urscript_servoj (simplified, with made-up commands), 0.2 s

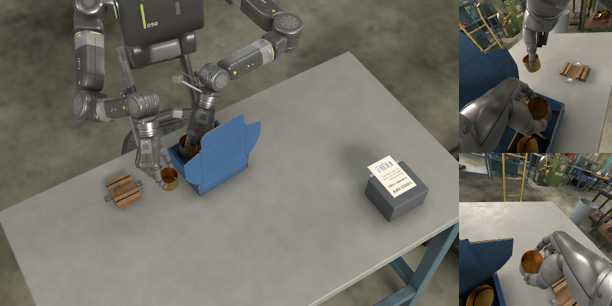R joints 63 17 -32 86 20 -97 67, 640 -154 145, 19 29 -94, 84 -54 0, 32, tips 15 13 124, 15 76 125, 6 45 63, -10 42 56, -22 42 51. L joints 90 23 -84 93 70 -58 56, 520 -57 112, -13 -28 -95, -91 41 0, 33, tips 15 -14 124, 16 -78 125, 6 -45 62, -10 -42 56, -22 -41 51. Torso joints 289. Base. Camera 1638 -290 1634, -55 18 -81, 33 95 -1
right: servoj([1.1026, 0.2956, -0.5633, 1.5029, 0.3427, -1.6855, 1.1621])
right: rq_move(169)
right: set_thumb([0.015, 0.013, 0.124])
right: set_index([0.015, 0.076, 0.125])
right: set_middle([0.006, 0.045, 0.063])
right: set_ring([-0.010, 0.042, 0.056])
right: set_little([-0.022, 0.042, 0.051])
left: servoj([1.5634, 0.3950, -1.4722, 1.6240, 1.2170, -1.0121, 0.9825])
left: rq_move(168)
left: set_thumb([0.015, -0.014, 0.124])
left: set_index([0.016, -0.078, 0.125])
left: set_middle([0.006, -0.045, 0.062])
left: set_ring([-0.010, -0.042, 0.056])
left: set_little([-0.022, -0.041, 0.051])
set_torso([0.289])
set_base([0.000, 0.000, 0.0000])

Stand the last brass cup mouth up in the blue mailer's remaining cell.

right: servoj([1.1061, 0.2952, -0.5626, 1.5037, 0.3435, -1.6890, 1.1617])
right: rq_move(209)
right: set_thumb([0.016, 0.029, 0.122])
right: set_index([0.017, 0.061, 0.122])
right: set_ring([-0.010, 0.042, 0.057])
right: set_little([-0.021, 0.041, 0.052])
left: servoj([1.5451, 0.3947, -1.5091, 1.6275, 1.1795, -0.9739, 1.0129])
left: rq_move(208)
left: set_thumb([0.017, -0.029, 0.122])
left: set_index([0.016, -0.063, 0.123])
left: set_ring([-0.010, -0.041, 0.057])
left: set_little([-0.021, -0.041, 0.052])
set_torso([0.288])
set_base([0.000, 0.000, 0.0002])
